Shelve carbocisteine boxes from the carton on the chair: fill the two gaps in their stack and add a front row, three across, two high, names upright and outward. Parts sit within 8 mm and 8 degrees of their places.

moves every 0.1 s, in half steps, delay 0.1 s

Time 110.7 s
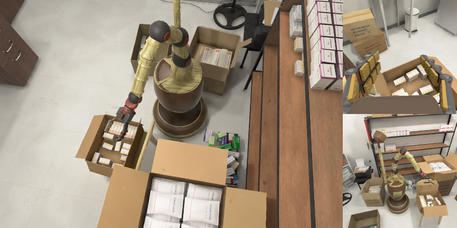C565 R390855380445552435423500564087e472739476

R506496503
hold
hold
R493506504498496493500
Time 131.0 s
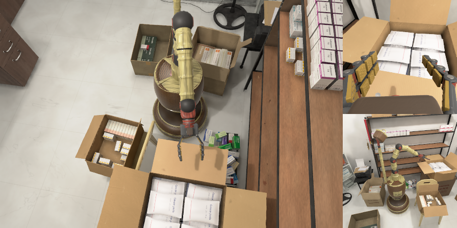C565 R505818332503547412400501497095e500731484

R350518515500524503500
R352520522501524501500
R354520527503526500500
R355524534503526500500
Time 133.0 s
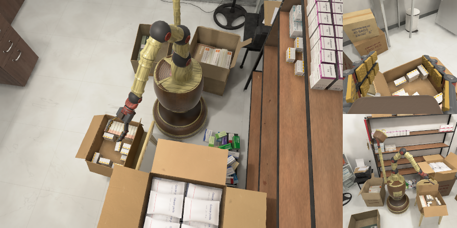C565 R391855380445552434423500564095e473740477

hold
R500500500
R487516499499502501500
R472540495499504501500
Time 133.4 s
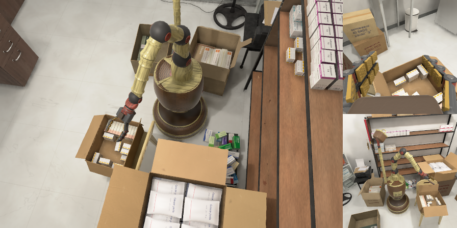C565 R390855380445552434424500564095e472740477

R452570493499506501500
R436594489499506501500
R430610486500506500500
R432616482503504500500
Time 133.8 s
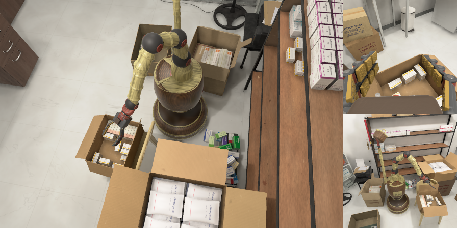C565 R379872378442551436426500568095e461749467

R437616473506498500500
R440616468510492501500
R440614462514482502500
R441614461519474507500
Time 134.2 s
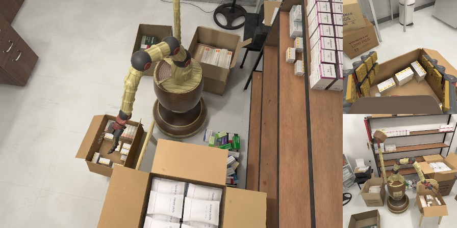C565 R366895372443554438425498566095e445768454

R444616463520470508500
R452620469520470508500
R467620477516478507500
R484618488511486503500
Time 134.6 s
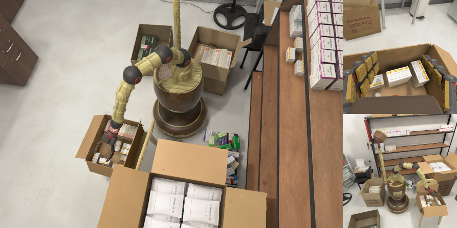C565 R353923364454562436413485547095e429790446

R496592496506494503500
R500560500
R501526501
hold
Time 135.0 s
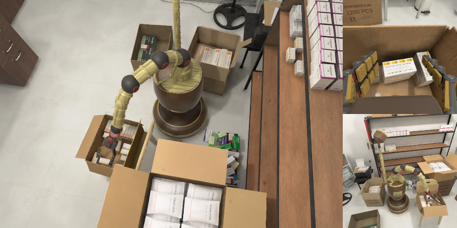C565 R352941362456563436412482543095e423807442

hold
hold
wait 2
R504496501
hold
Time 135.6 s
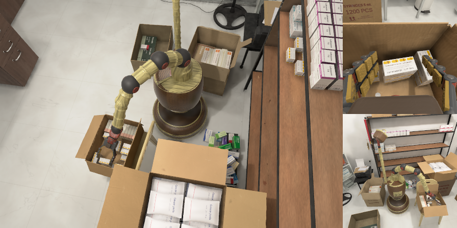C565 R352942363456563436412482543095e423808442

R504494501
hold
hold
hold
R500518494
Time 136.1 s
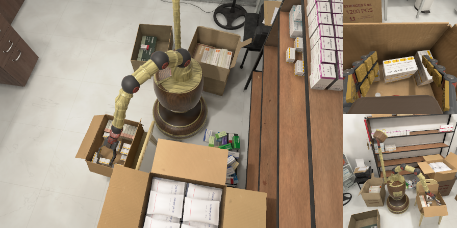C565 R352942363456563436412482543095e423808442

R497538489
R500542492
R500526497
R503506503498496496500
